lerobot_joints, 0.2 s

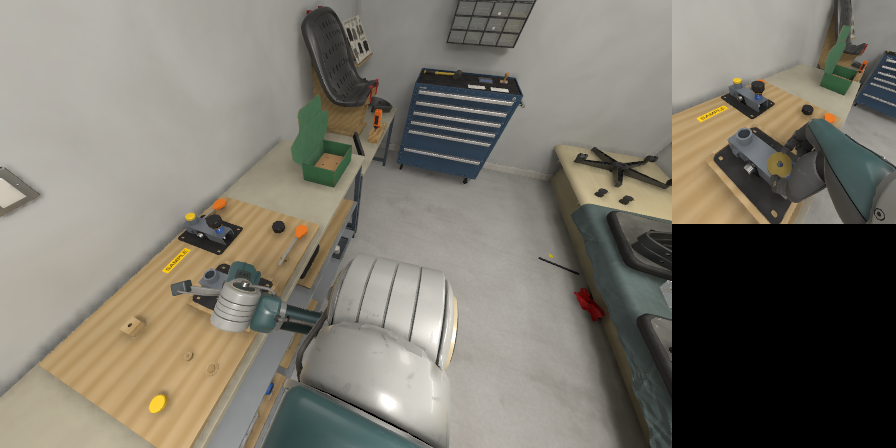R joints -8 13 -10 130 -25 -89 89, 446 -225 178, 46 13 -88, 32 -95 3, 20, tips 15 22 124, 15 69 125, 7 45 62, -10 43 56, -22 42 51. Torso joints 812. Base. Head -68 49. Camera 80 -76 751, 24 -61 -75, -93 -37 0
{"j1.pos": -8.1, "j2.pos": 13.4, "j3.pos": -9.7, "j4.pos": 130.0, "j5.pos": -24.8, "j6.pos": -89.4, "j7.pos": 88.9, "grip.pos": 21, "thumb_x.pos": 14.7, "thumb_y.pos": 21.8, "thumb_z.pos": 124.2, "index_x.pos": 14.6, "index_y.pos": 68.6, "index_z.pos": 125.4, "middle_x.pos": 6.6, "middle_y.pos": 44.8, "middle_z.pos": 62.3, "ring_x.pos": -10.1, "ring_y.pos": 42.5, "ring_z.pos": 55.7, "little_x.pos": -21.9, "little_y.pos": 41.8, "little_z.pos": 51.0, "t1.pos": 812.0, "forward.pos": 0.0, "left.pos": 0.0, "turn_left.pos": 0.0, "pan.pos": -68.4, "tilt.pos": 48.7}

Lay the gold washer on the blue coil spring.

{"j1.pos": -10.4, "j2.pos": 13.3, "j3.pos": -6.9, "j4.pos": 129.1, "j5.pos": -25.8, "j6.pos": -88.1, "j7.pos": 91.1, "grip.pos": 5, "thumb_x.pos": 16.3, "thumb_y.pos": 36.1, "thumb_z.pos": 121.3, "index_x.pos": 16.7, "index_y.pos": 54.6, "index_z.pos": 122.1, "middle_x.pos": 6.6, "middle_y.pos": 44.8, "middle_z.pos": 62.2, "ring_x.pos": -10.6, "ring_y.pos": 42.1, "ring_z.pos": 56.1, "little_x.pos": -21.3, "little_y.pos": 41.0, "little_z.pos": 51.3, "t1.pos": 812.0, "forward.pos": 0.0, "left.pos": 0.2, "turn_left.pos": 0.0, "pan.pos": -68.3, "tilt.pos": 48.7}
